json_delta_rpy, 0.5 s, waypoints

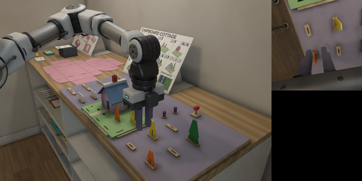R 601 -223 119, 0 0 -100, 100 1 0, 22. Base. Camera 270 -667 481, 51 75 -42, 82 -57 -1

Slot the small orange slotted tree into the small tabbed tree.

{"arm": {"position": {"x": -19.9, "y": -46.8, "z": -27.7}, "rotation": {"roll": -0.2, "pitch": 0.0, "yaw": 0.0}}, "base": {"forward": 0.1, "left": -0.1, "turn_left": 0.0}}
